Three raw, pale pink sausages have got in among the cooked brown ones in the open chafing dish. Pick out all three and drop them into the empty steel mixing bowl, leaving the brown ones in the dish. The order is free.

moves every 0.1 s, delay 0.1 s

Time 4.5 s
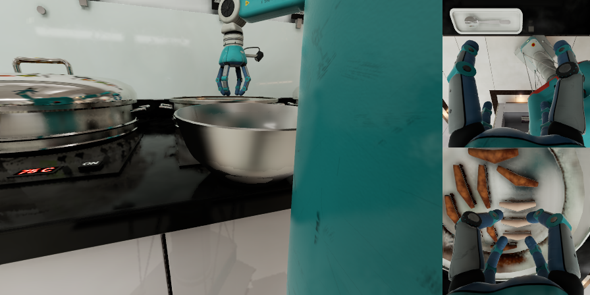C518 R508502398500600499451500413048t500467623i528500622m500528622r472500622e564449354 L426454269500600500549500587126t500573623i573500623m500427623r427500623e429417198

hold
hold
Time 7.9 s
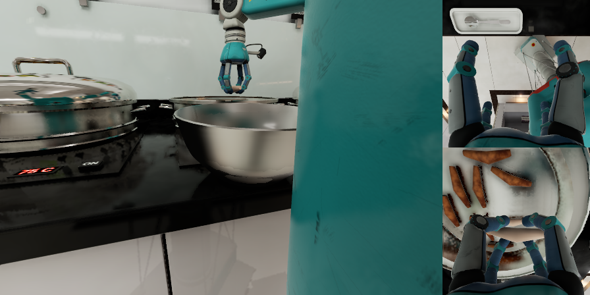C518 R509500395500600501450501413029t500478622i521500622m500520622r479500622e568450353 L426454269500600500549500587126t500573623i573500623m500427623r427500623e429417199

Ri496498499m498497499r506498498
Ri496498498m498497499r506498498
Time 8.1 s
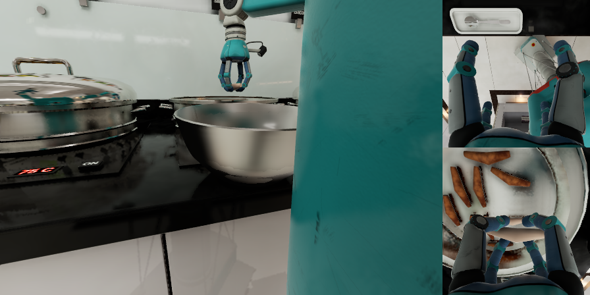C518 R508499393500600501449501414029t500478622i521500622m500520622r479500621e567450350 L424454268500600500550500586126t500573623i573500623m500427623r427500623e426416197

R500498497499500500500i496498498m498497499r506498498
R500493486497500499500i496498499m498497499r507498498
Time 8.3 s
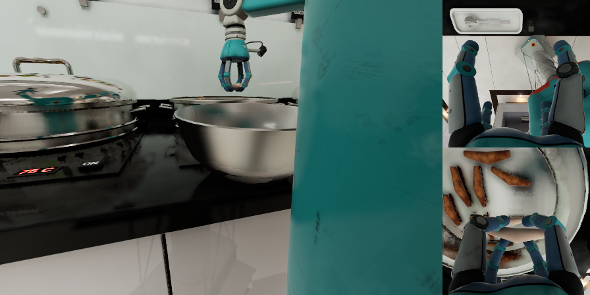C518 R509499394500600500450500414029t500478622i521500621m500520622r479500621e568450353 L426454269500600500549500587126t500573623i573500623m500427623r427500623e429417199

R500487472496500498500t500504498i496498499m498497499r507498498
R500487458495500497500i496498499m498497499r507498498
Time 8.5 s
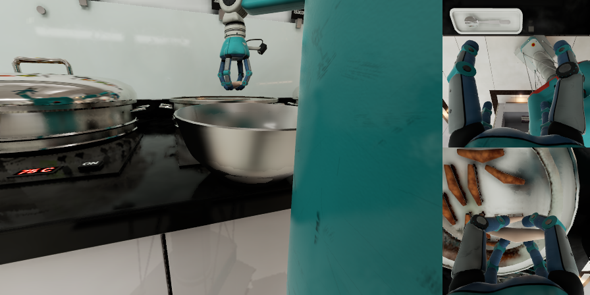C518 R509497390501600498450499414029t500478622i521500622m500520622r479500622e568450353 L426454269500600500549500587126t500573623i573500623m500427623r427500623e429417198

R499489449494500497500i496498499m498497499r507498498
R499493446494500497500i496498499m498497499r507498498
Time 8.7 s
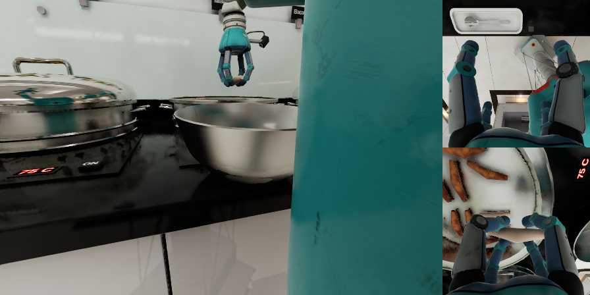C518 R509495380503600494450496414029t500478621i521500622m500521622r479500622e570450352 L426454269500600500549500587126t500573623i573500623m500427623r427500623e429417199

R499497445494500496500i497497499m497497499r507498497
R499499445493500496500i497497499m497497499r507497497
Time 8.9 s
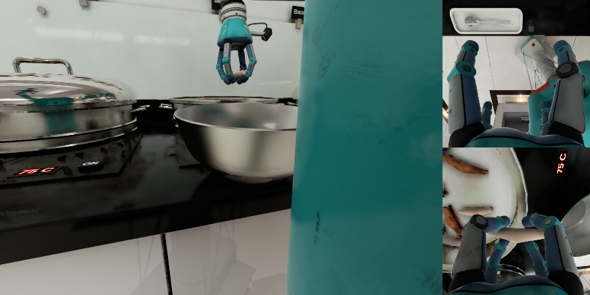C518 R508494368506599490450494414029t500478621i520500622m500521622r479500622e572451351 L426454269500600500549500587126t500573623i573500623m500427623r427500623e429417199

R499499445493500497500i497497499m497497499r507497497
R499500445494500497500i497497498m497497499r507497497
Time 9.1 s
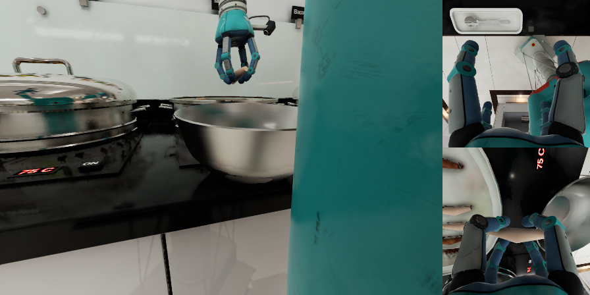C518 R508494356509598485449492414029t500478621i520500622m500521622r479500622e573451351 L426454269500600500549500587126t500573623i573500623m500427623r427500623e429417199

R499501445494500497500i497497498m497497499r507497497
R499505446493500497500i497497499m497497499r507497497
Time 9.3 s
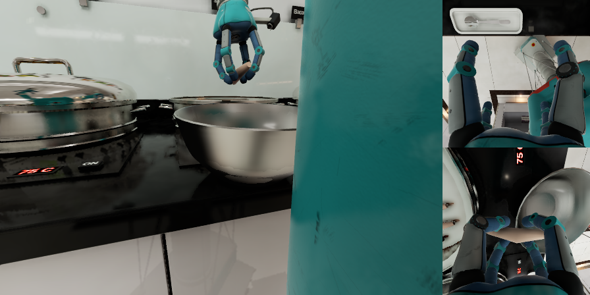C518 R508494344511598482449490414029t500478621i520500622m500521622r479500622e574451350 L426454269500600500549500587126t500573623i573500623m500427623r427500623e429417199

R499512448493500497500i497497499m497497499r507497497
R499524454493500497500i497497499m497497499r507497497
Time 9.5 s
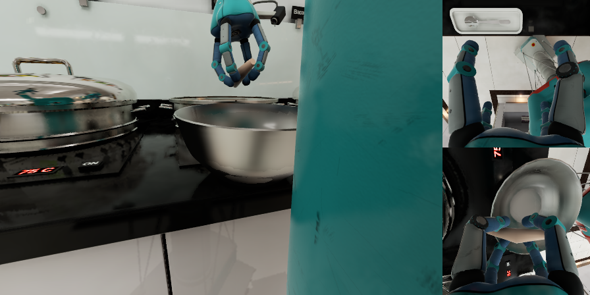C518 R506496330513596477448487415029t500478621i521500621m500520622r480500622e571450348 L424454268500600500550500586126t500573623i573500623m500427623r427500623e426416197

R499534462493500498500t500503499i498498499m498498499r506498498
R499538473494500497500t500501500i499499500m499499500r502499500e486498506 L501499500
